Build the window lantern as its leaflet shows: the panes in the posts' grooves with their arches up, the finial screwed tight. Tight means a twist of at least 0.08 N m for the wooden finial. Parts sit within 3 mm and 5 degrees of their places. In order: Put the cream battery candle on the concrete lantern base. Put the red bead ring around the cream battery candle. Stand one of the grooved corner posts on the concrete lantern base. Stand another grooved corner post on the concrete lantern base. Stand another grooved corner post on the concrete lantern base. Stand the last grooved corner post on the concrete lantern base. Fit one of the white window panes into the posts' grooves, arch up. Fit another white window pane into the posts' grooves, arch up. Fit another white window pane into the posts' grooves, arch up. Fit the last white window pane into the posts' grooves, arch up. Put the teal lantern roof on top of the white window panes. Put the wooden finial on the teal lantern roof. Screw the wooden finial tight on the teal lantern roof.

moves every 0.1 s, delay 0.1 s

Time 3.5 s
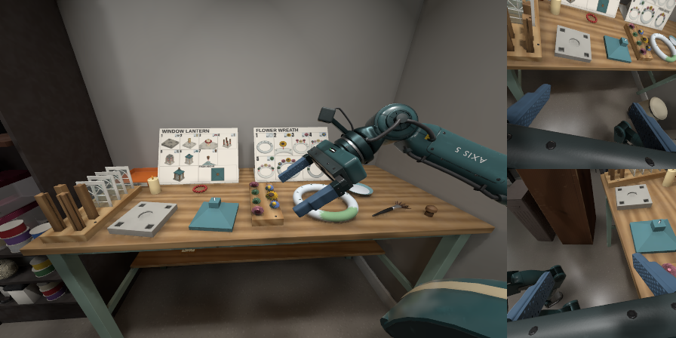C523 R513547325421561496492496600110e615543290 L380541294538564567592477469110e366560206 E474523

hold
R500498500 L500498500
R500495500e500495500 L500495500e500495500
R500489500e500488499 L500489500e500489499
R500484500e500482499 L500484500e500483499
R500479500e499482501 L500479500e500480501
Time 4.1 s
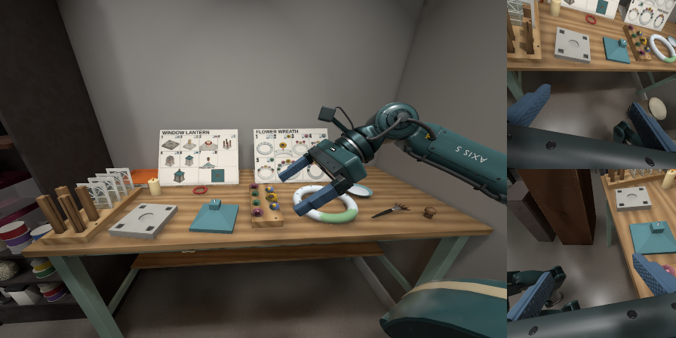C523 R518544324421561495491496600110e620542290 L384538294538564567592477469110e371558205 E474523

R500475500e498483505 L500475500e500478504
R500477500e499482503 L500476500e500479503
R500478500e499480501 L500478500e500479501
R500480500e500479499 L500481500e500480499
R500479500e500479500 L500480500e500480500
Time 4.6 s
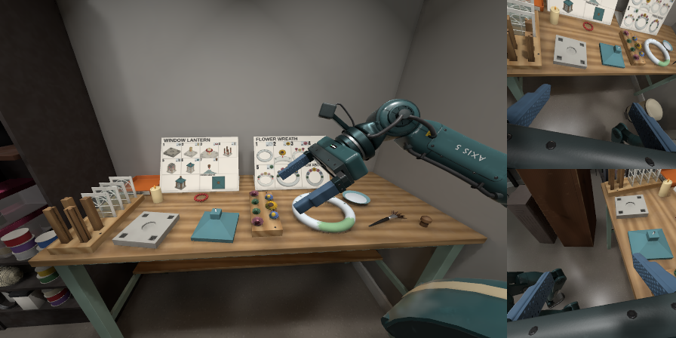C523 R520539322421562494490496599110e621539291 L386533289537564568593477471110e374555201 E474523

R500480500e500479499 L500481500e500480499
R500479500e500480500 L500479500e500479500
R500480500e500480500 L500480500e500480500
R500481500e500480500 L500480500e500480500
R500482500e500480499 L500482500e500481499
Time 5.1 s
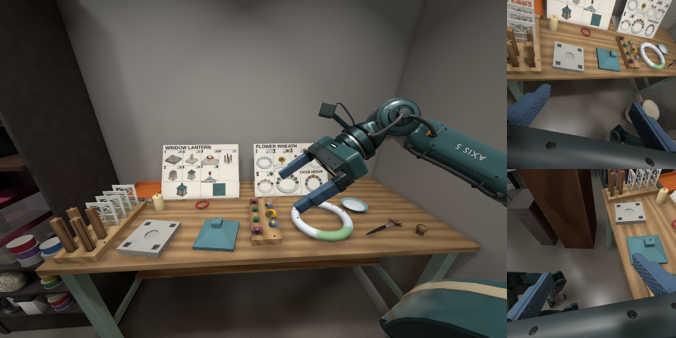C523 R517544322421562495491496599110e619544290 L384538291538564567593477470110e371559203 E474523

R500481500e500480500 L500481500e500481500
R500479500e500480501 L500480500e500480500
R500479500e500480501 L500479500e500479500
R500481500e500479499 L500480500e500480499
R500481500e500479499 L500481500e500480499
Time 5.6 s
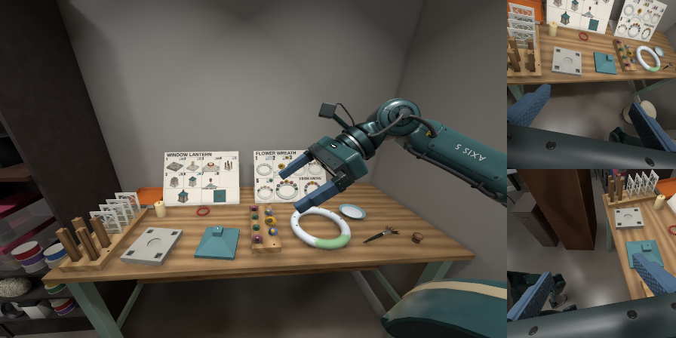C522 R518546325421562495491496600110e619544292 L384540293538564567592477469110e370560206 E474523

R500480500e500480500 L500480500e500480500
R500480500e500480500 L500480500e500481500
R500480500e500480500 L500480500e500481500
R500480500e500480500 L500481500e500480500
R500481500e500480500 L500481500e500480499
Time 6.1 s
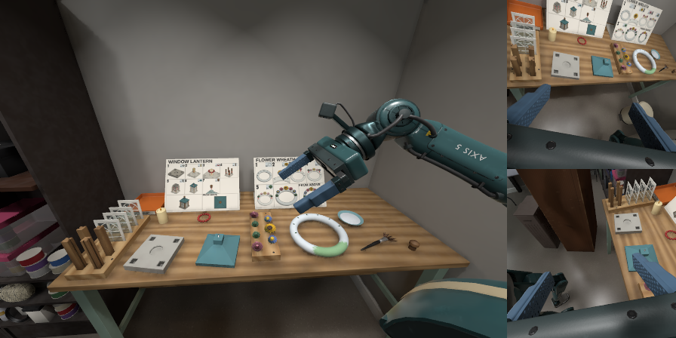C523 R516542326421562495491496600110e617542293 L382536295538564567592477469110e369557208 E474523

R500485500e501478497 L500484500e500482497
R500490500e502480495 L500490500e501486496
R500495500 L500495500
hold
hold
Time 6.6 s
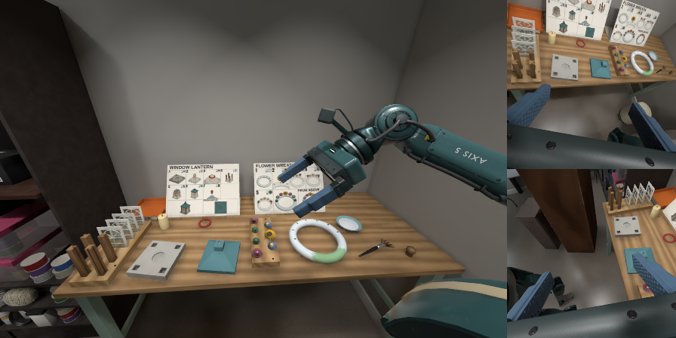C522 R516545325421561495491496599110e618540291 L382539293538564567593477470110e369557204 E474523

hold
hold
hold
B504498506
B512493517
B522487531
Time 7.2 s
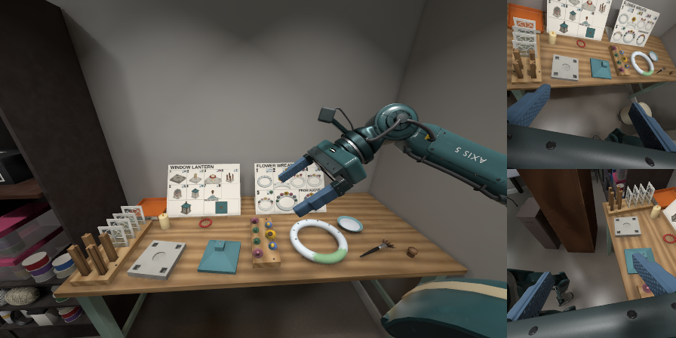C522 R515544325421561495490496599110e617541292 L382538293537564568593478470110e369557205 E474523

B531482543
B539478555
B545475564
B550472571
B554471576
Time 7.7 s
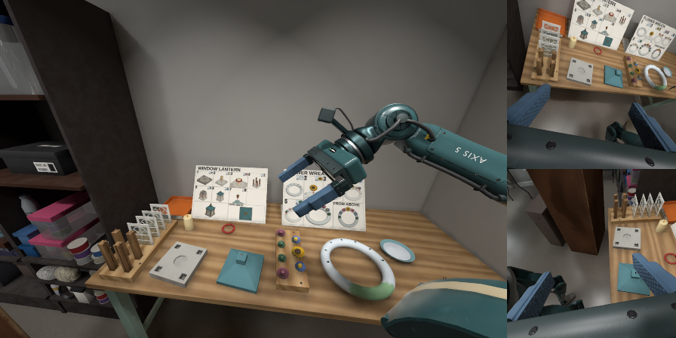C523 R516545328421561493488496599110e620541291 L383539293536564568593478472110e371558204 E474523

B556470579
B556470579
B554471576
B550473571
B545476564
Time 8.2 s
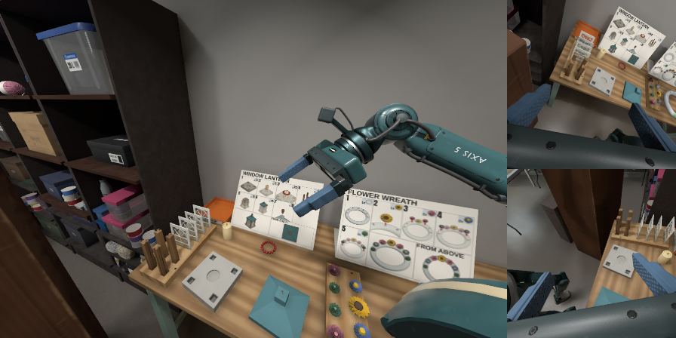C523 R515547328421561493488496599110e619543291 L382541294536564568593477472110e370560205 E474523

B538479554
B530483543
B521488531
B512493518
hold
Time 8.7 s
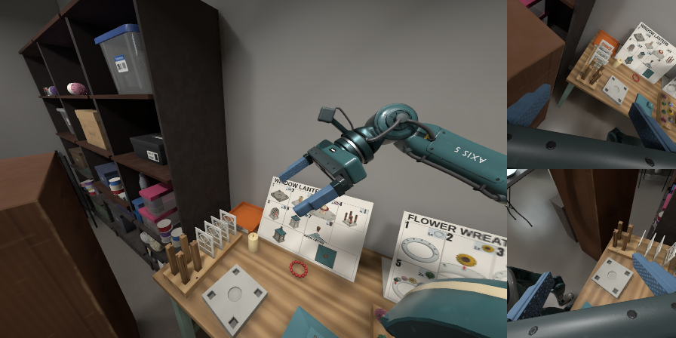C523 R515550328421562495490496599110e617546292 L381543296538564567593477470110e368562207 E474523

hold
hold
hold
hold
hold
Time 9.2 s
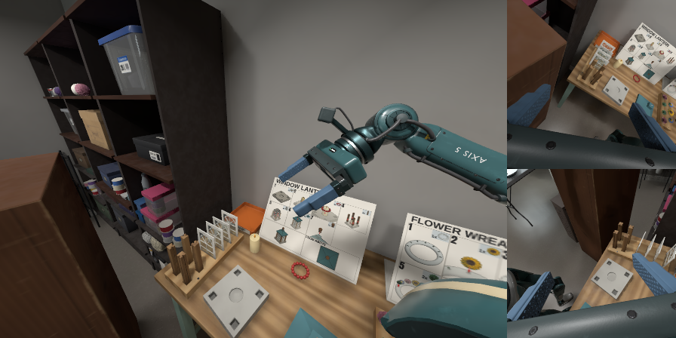C523 R515550327421562495491496600110e617546293 L382543296538564567592477469110e368563208 E474523

hold
hold
R499500503
R497501512501501502500
R493503525501503504500
R490507540502505505500
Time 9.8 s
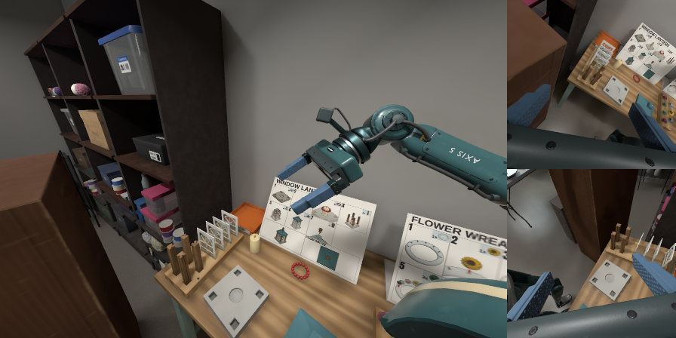C523 R515550330420560497492495600110e617546294 L382543296538564567592477469110e368563208 E474523

R487513552502507506500
R485521563502509507500e481525527
R485532570501511507500e477535528
R485546574500513506500e474541526
R487562573500514504500e472546520
